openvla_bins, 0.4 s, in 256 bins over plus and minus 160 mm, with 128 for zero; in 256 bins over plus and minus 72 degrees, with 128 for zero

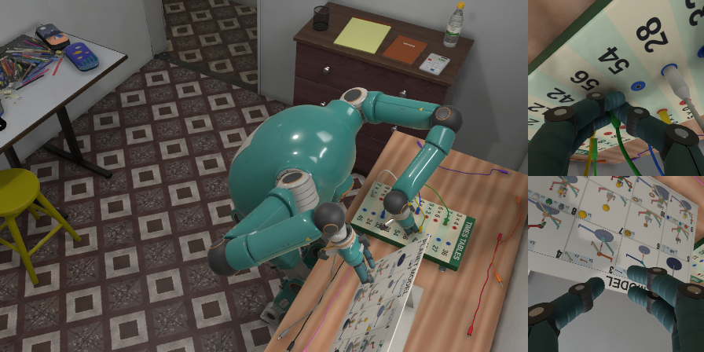R 263 242 1315, 50 63 60, -1 -69 73, 22, tips 0 -20 145, 12 19 146, -12 19 146. L 488 166 1762, 40 37 84, -38 -77 51, 0, tips 0 6 143, 12 0 144, -12 -11 147. Base. Camera 2193, 0 -69 -72

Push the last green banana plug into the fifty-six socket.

128 128 128 128 128 128 43 128 128 128 128 128 128 128 128 128 127 130 131 128 127 129 0 128 121 123 128 133 125 128 134 125 128 128 128
